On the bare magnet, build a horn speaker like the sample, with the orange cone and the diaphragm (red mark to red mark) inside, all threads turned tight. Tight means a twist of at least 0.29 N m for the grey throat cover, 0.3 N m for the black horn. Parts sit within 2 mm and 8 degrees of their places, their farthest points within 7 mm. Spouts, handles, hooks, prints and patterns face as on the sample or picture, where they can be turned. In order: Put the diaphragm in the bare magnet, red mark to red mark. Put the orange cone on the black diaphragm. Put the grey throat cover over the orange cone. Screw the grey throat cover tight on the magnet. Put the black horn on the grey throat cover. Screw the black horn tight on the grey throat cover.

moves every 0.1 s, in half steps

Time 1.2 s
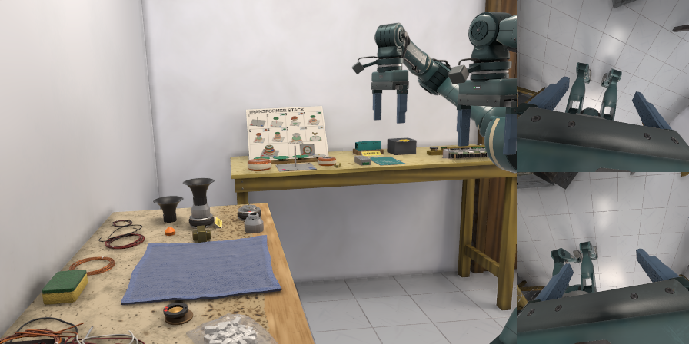C511 R586526544500600499477500597110e637499592 L608534457501600500477500597110e642491391

hold
B502499499
B506496498
B512492495
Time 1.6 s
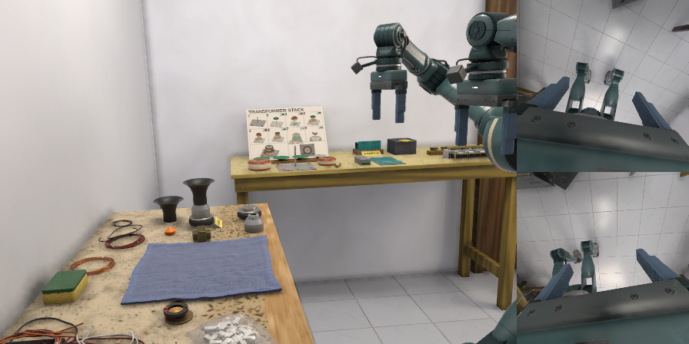C511 R586526545500600500477500597110e636499593 L607534458501600500477500597110e640491392

B518487492
B524483490
B530479488
B535476485
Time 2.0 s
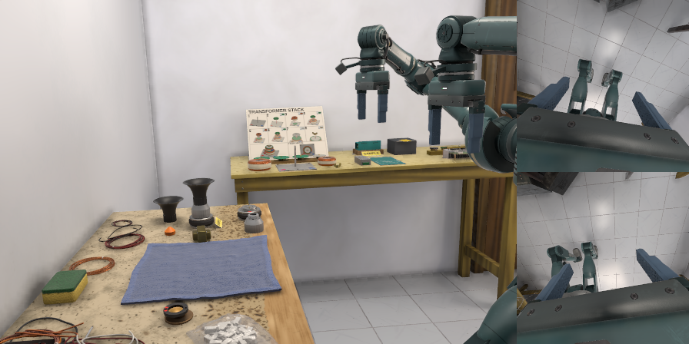C511 R575526554500600500480500598110e629499599 L594534466501600500480500598110e627491398

B540472483
B544469482
B547466480
B550464479
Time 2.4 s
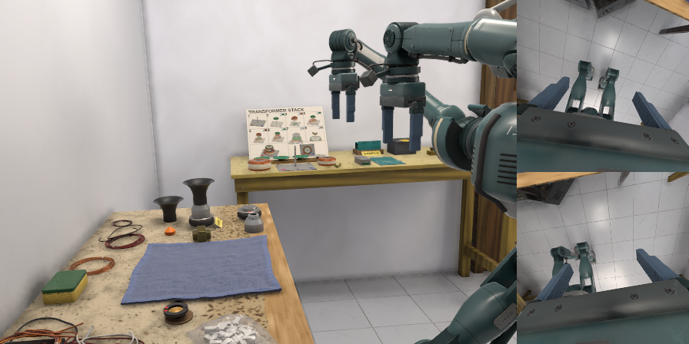C511 R558526569500600500486500599110e615499610 L571534480501600500486500599110e602491410

B553462477
B555461477
B556460476
B557459476
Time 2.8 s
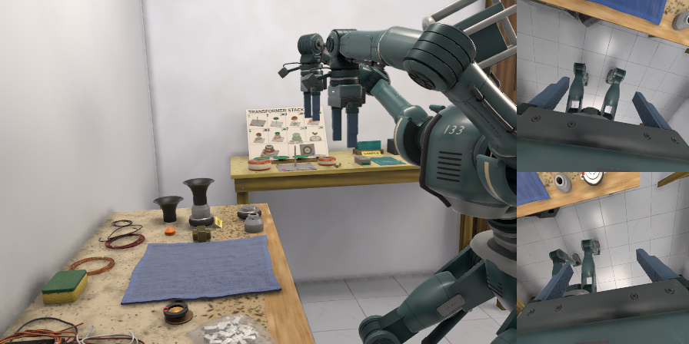C511 R540526586500600500492500600110e598499626 L548534497501600500492500600110e572491427

B557459476
B556460476
B554461476
B553462477
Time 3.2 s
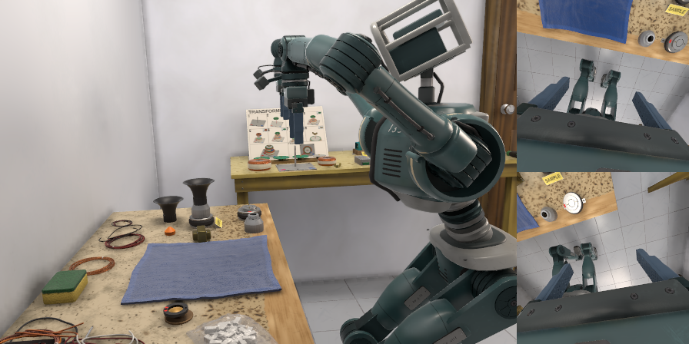C511 R519526611500600500500500600110e581499644 L520534521501600500500500600110e541491447

B551464479
B547467480
B543469481
B539472483
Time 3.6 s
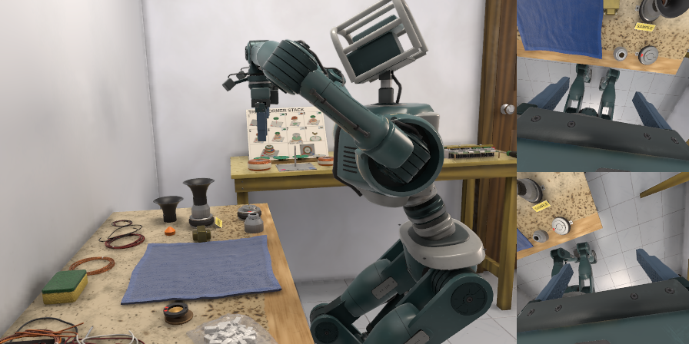C511 R505526630500600499505501600110e568499660 L501534540501600500505500600110e516491466

B535475486
B530480488
B525483490
B519487492
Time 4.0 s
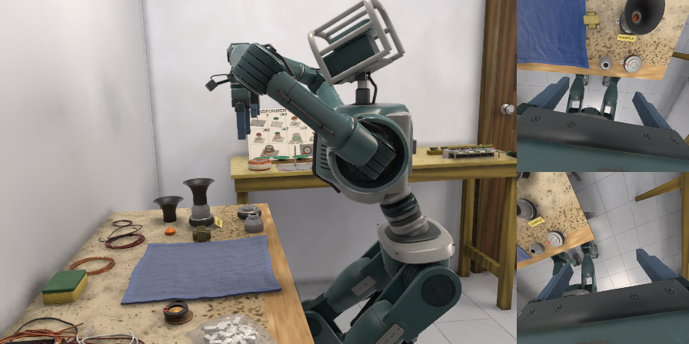C511 R496526642500600499509501600110e560499670 L489534552501600500509500600110e501491478

B512491494
B506496497
hold
hold
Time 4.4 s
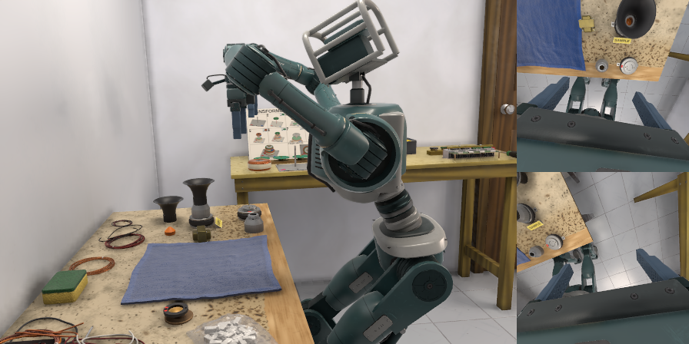C511 R495526644500600500510501600110e558499673 L487534555501600500510500600110e497491482

hold
hold
hold
L497506488500500500460
L493512473500500500460
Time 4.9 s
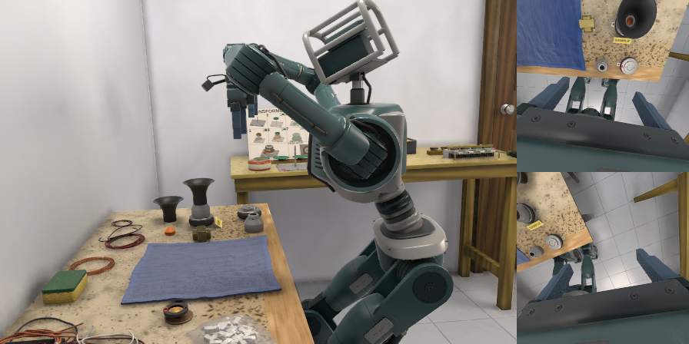C511 R495526645500600500510501600110e558499673 L487534554501600500510500600109e497491481

L487522447500498500460
L483530423500498500466
L479538406500496500500e512530412
L478542400500496500500e519534410
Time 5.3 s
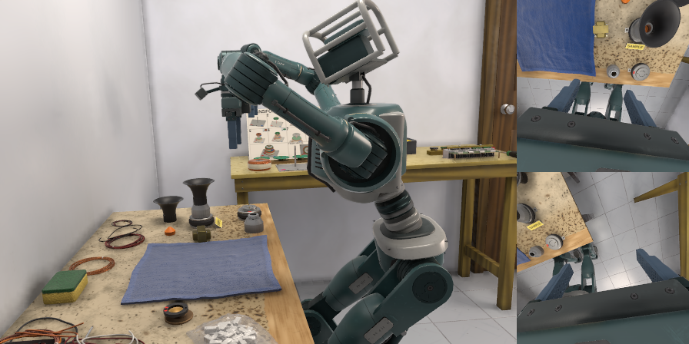C511 R495526644500600499510501600110e558499673 L483540540501600500508500600072e498496467

L476542398500496500500e523540409
L476544398500494500500e528544413
L476544398498494500500
L476544396498494500500
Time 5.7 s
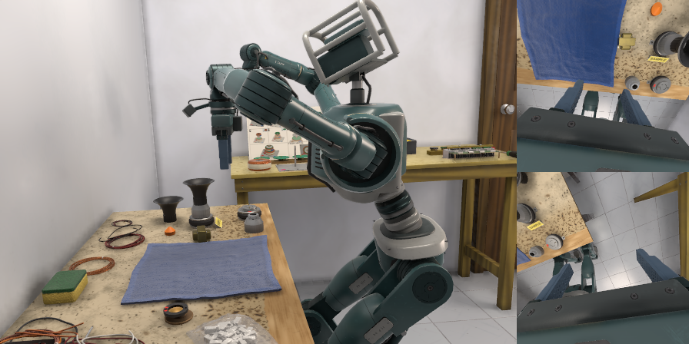C511 R495526644500600499510501600110e558500673 L478550518501600500504500600065e503505448

L476542396500494500500
L476542396500494500500
L476542398498496500500e549542441
L476542398498496500500e549540449
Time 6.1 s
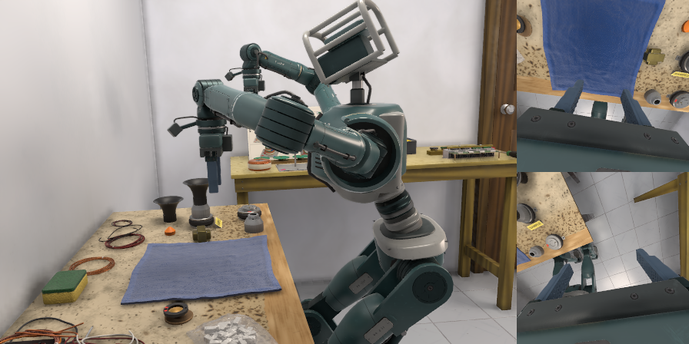C511 R495526644500600499510501600110e558499673 L473559496501600500500500600065e513516434

L476542398498494502500e550542455
L476544398500494500500e550542459
L476542398500494500500
L476542398498494500500
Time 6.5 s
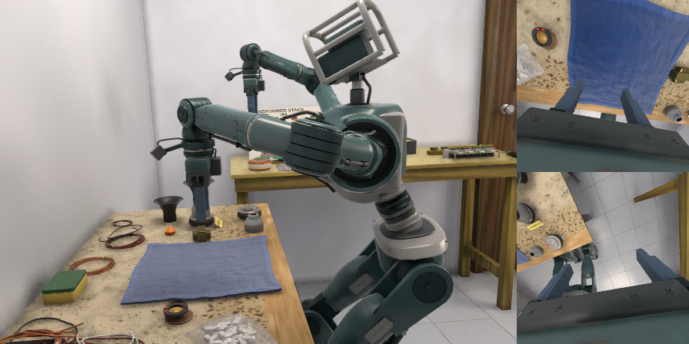C511 R495526644500600499510501600110e558500673 L468568474501600501496499600065e523525425

L476544396498494500500
L476544398
L476544398498496502500
L478546400498494502500
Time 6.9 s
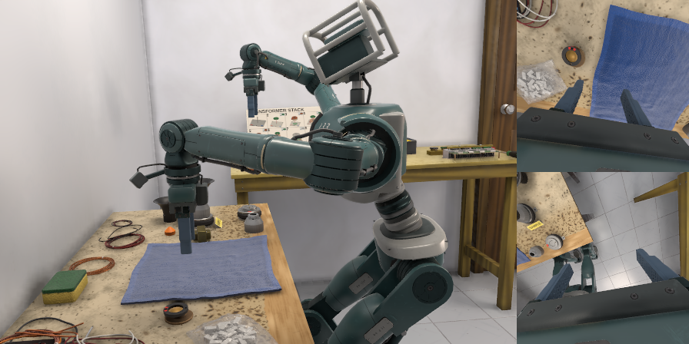C511 R495526644500600500510501600110e558500673 L462577453500600500493500600065e530531421

L479548406
L482546419500498500500
L487538445
L491526471
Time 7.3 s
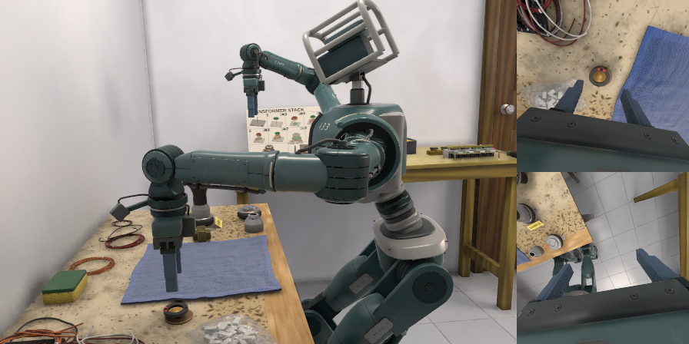C511 R495526644500600500510500600110e558500673 L459587436500600501491499600065e532534420

L497512488
hold
L500500500
hold
L500502500
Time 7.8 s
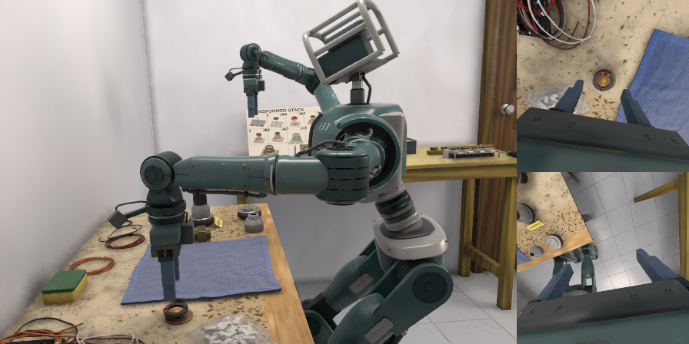C511 R495526644500600500510500600110e558500673 L458588434500600500491500600065e532535420

L500510502
L502522502500498500500
L502538504
L504548504e504502500
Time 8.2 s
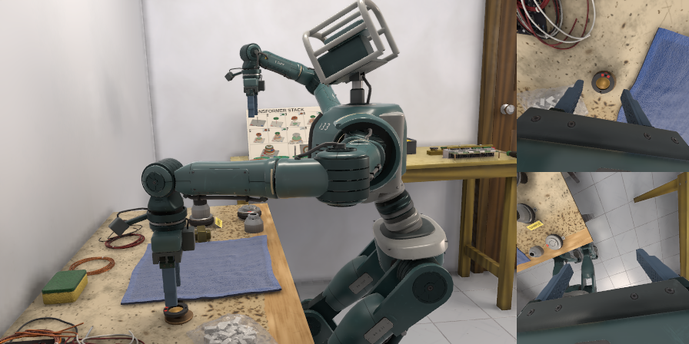C511 R495526644500600500510500600110e558500673 L459593435500600500490500600065e532535420

L504544502
L500528500
L500514500
L500504500
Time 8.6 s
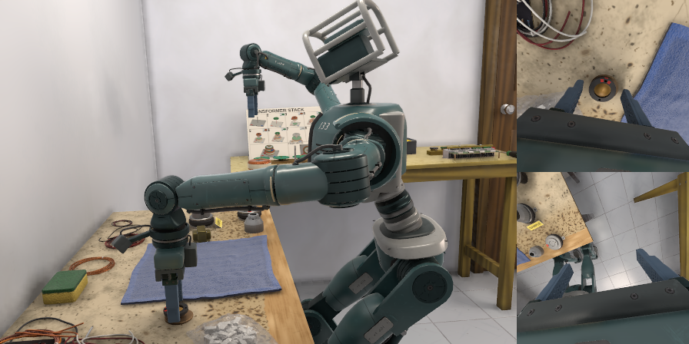C511 R495526644500600500510500600110e558499673 L459600435500600500490500599065e532536420

L500500500
hold
L500500500500500500475
hold
L500500498
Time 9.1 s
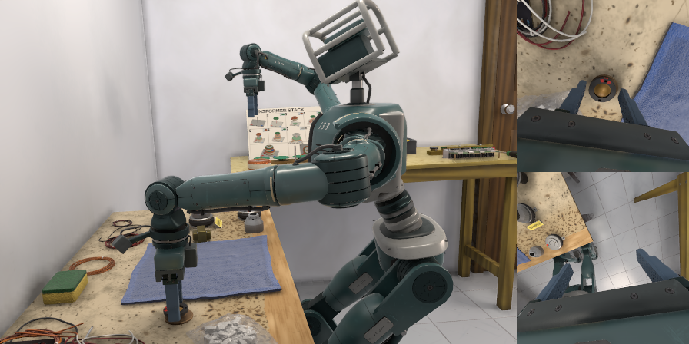C511 R495526644500600500510500600110e558499673 L459600435500600500490500600052e532536420

hold
hold
hold
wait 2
L500488504
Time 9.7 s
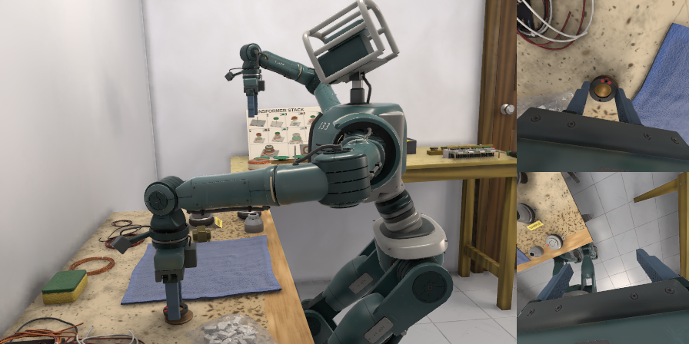C511 R495526644500600500510500600110e558499673 L459600435500600500490500599044e532536420

L503472510
L507456531500496500500
L512448559500490500500
L516454585500480500500
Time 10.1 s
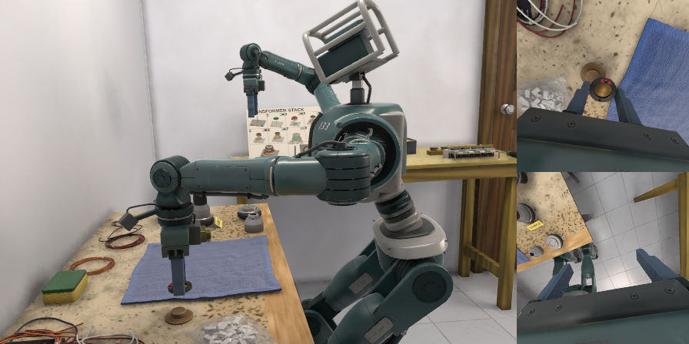C511 R495526644500600500510500600110e558499673 L461590444500600500485500599044e532535420

L520468601500472500500
L523482610502466500500e477480510
L523488614502462500500
L523492612502462498500
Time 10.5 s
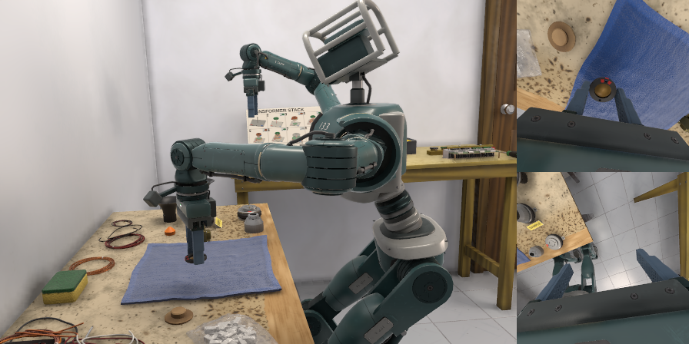C511 R495526644500600500510500600110e558499673 L465586464499600499464500593044e528531422

L521496613502462498500
L521498613502460500500
L523500614502460500500
L523498614502460500500e436472546
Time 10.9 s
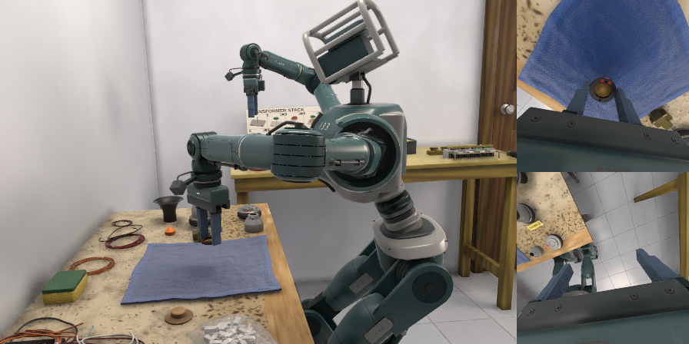C511 R495526644500600500510500600110e558499673 L471586490500600499437501578044e516527428

L521498613502460500500e435468554
L521498613502460500500e434470563
L523498612502460500500e434474569
L523496612502460500500e435474579
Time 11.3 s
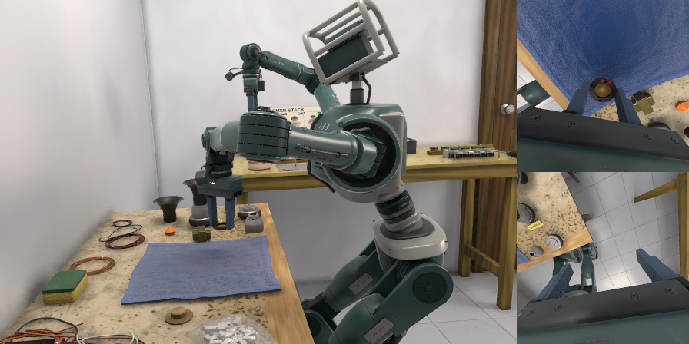C511 R495526644500600500510500600110e558499673 L475585511500600500420500559044e502521442

L523498612502460500500e440476584
L521498613502462500500e445478594
L523498612502462500500
L523496612500460500500
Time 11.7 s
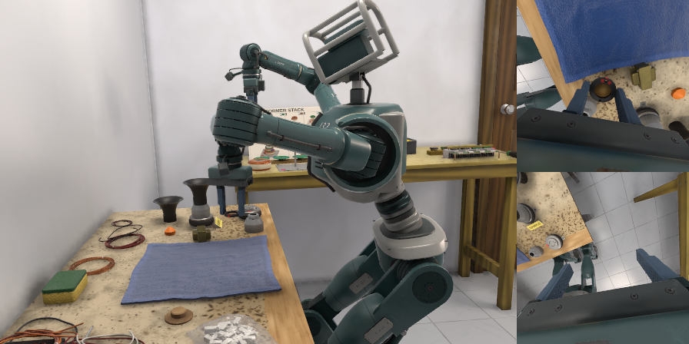C511 R495526644500600500510500600110e558499673 L481585538500600500405500531044e490516462

L523498612500460500500
L523498612502460500500
L523500612502462500500e484486610
L521502613502464500500
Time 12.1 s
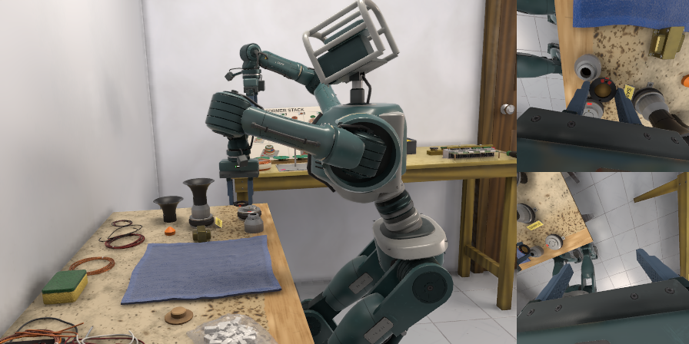C511 R495526644500600500510500600110e558499673 L486585561501600499400501503044e484513486

L521506611502468502500
L520514603502476502500
L519520589500486500500
L512524559500494500500
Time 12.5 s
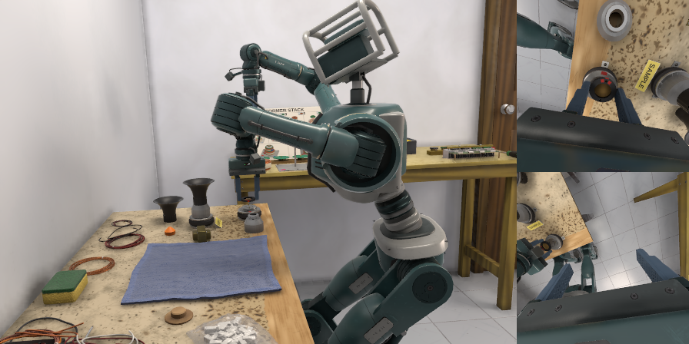C511 R495526645500600500510500600110e558499673 L490588582500600499401500488044e485515507

L505524532
hold
L500506502
hold
hold
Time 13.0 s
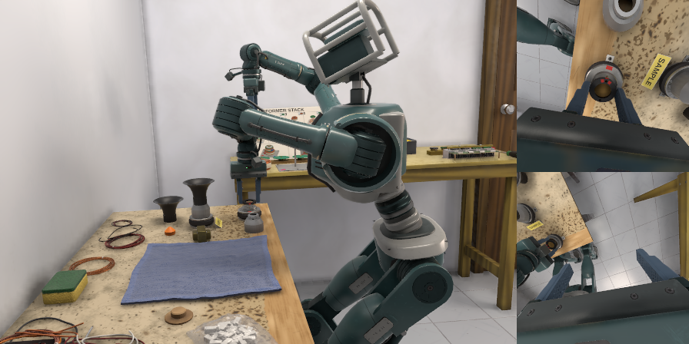C511 R495526644500600500510500600110e558499673 L490591584500600500401500488044e485517512

hold
L498502498
L498504496
L498508496
L498508498
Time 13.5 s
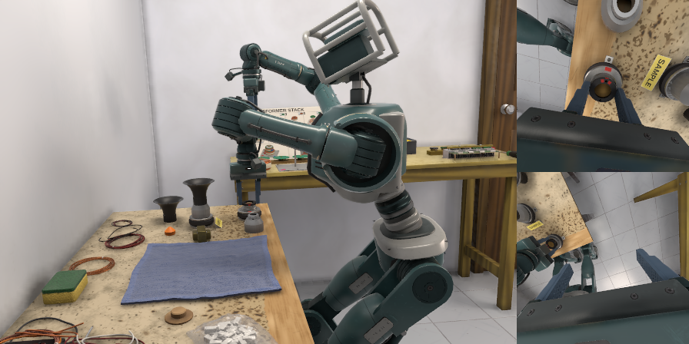C511 R495526644500600500510500600110e558499673 L490591584500600500401500488044e485517511

L498510500
L500510500
L500508500
L500508500
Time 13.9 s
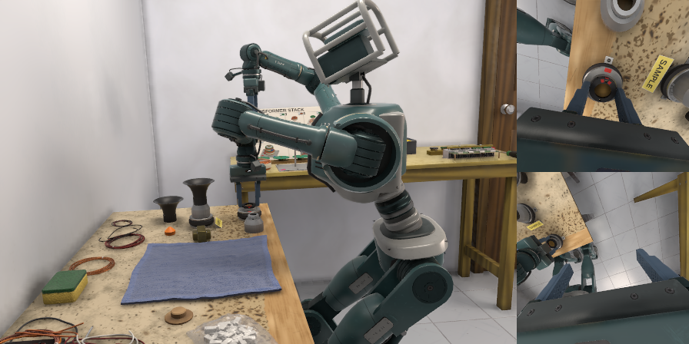C511 R495526644500600500510500600110e558499673 L490593584500600500401500488044e485518512

hold
L500500500
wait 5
L500500500500500500513
L502500498
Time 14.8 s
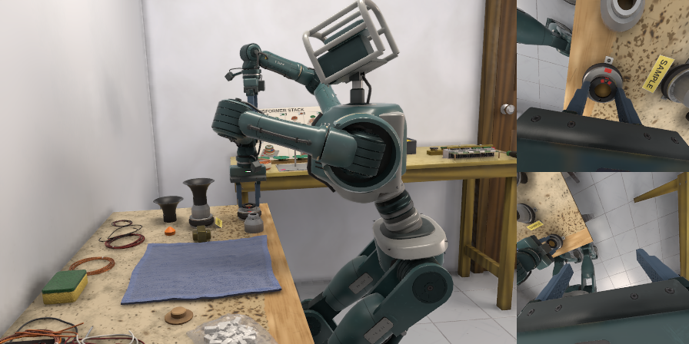C511 R495526644500600500510500600110e558499673 L490594584500600500401500488045e484518512

hold
L500500500
hold
hold
L500498500
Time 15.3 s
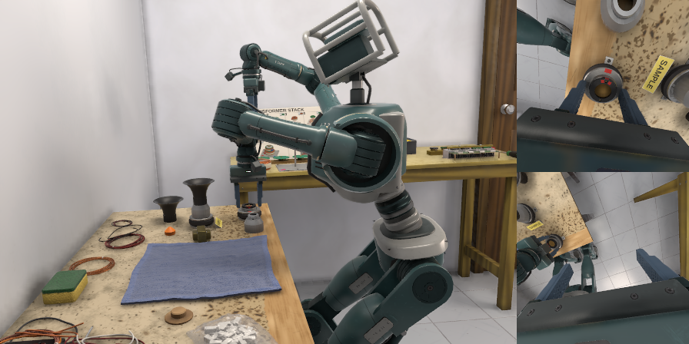C511 R495526644500600500510500600110e558499673 L490594584500600500401500488057e484518512

L500488500
L500472500
L500444500500496500500
L500418500500490500500
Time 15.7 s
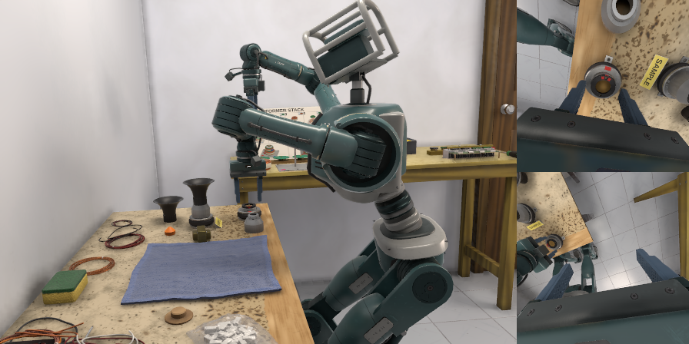C511 R495526644500600500510500600110e558499673 L490587584500600500401500487057e485515511

L498402496498472498500
L489396493496454498500
L470402483496442498500
L449416471496438498500
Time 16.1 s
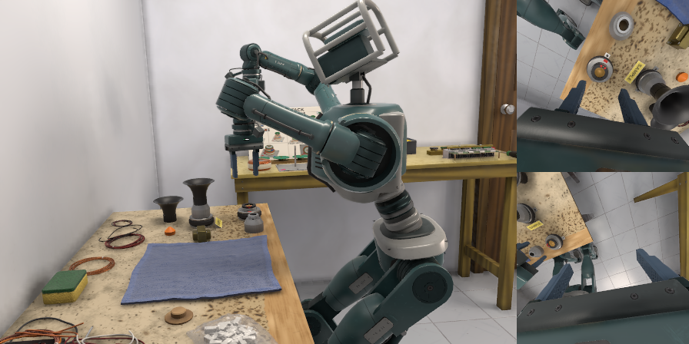C511 R495526645500600500510501600110e558499673 L487566582501600498409500459057e489505508

L426444457496436496500
L411472450496436496500
L404492447496436496500
L402498445498436496500
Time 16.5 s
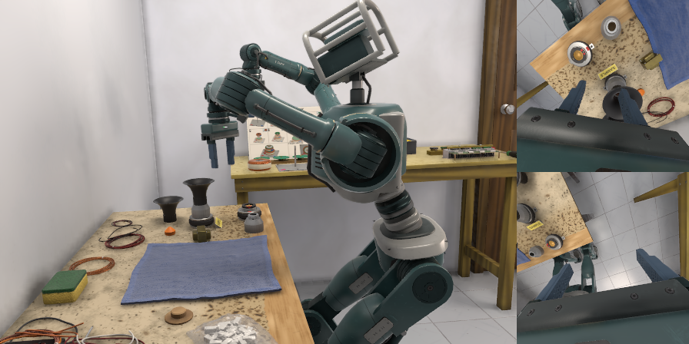C511 R495526644500600500510500600110e558499673 L470558572505600496437500422057e489503503

L402500445498436496500
L402502447498436496500
L403506449500436496500
L405510449500436496500
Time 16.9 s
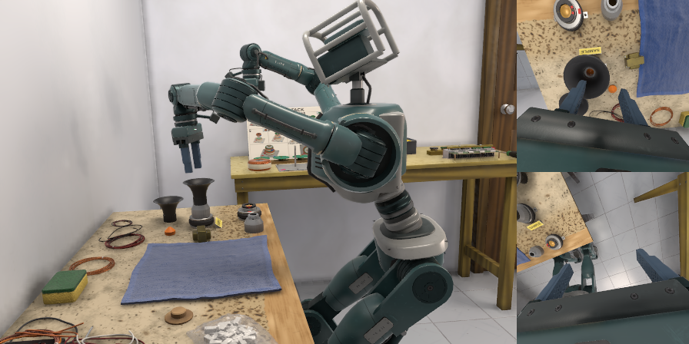C511 R495526645500600500510500600110e558499673 L449559561510599498480500402057e486507501

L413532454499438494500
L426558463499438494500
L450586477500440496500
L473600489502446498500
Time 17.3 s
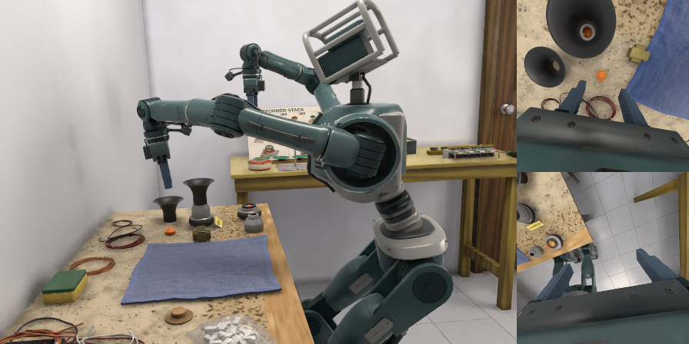C511 R495526644500600500510500600110e558499673 L433570554514599504526500403057e483517503

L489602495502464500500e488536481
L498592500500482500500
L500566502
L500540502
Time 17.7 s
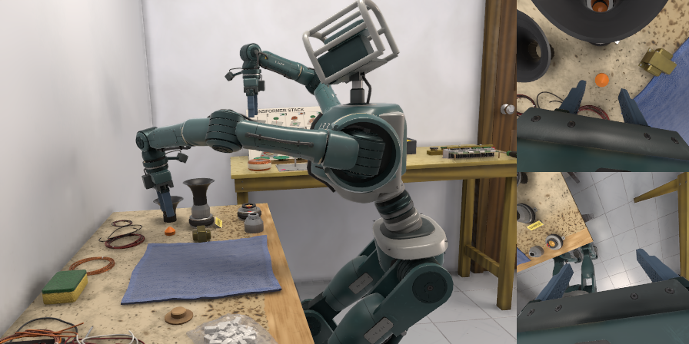C511 R495526644500600500510501600110e558499673 L432589553514599506542500409057e481525501

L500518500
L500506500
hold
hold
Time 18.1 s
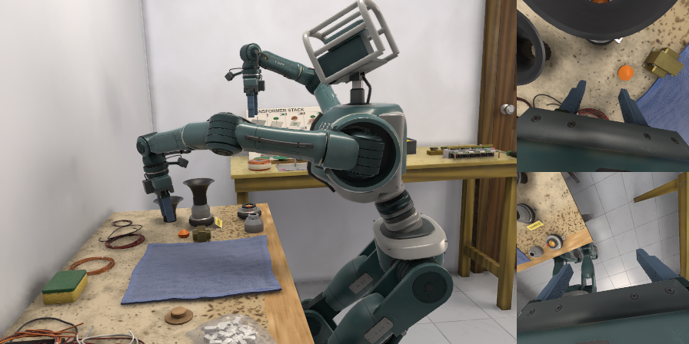C511 R495526644500600500510500600110e558499673 L432591553514599506542500409057e481526501

L508502495502510496500
L519504490503524492500
L531506485505542485500
L540508480504552480500
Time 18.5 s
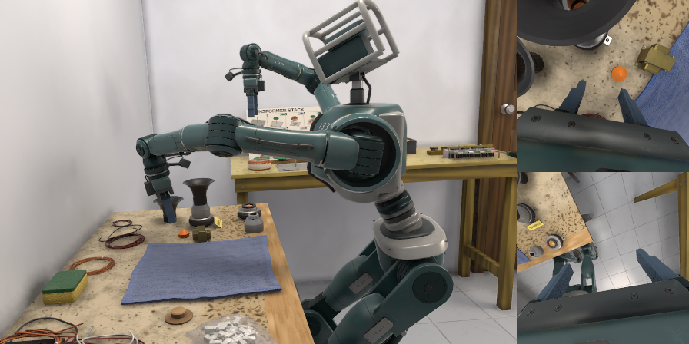C511 R495526644500600500510500600110e558499673 L436592551520598505526500404057e481527499

L538508480503538486500
L531506483501516494500
L517502490
hold
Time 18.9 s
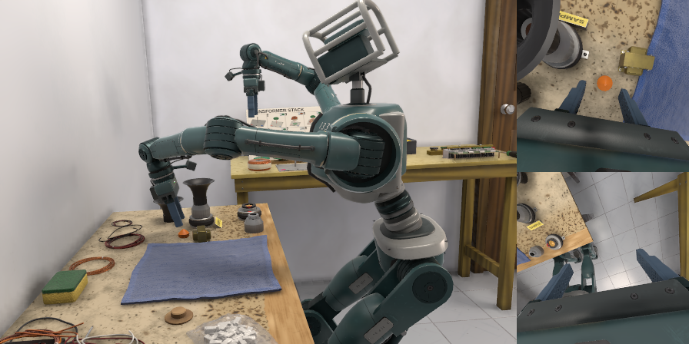C511 R495526644500600500510500600110e558499673 L442593548528596503509500400057e480527495

L500500500
hold
hold
L504506498
L510516495
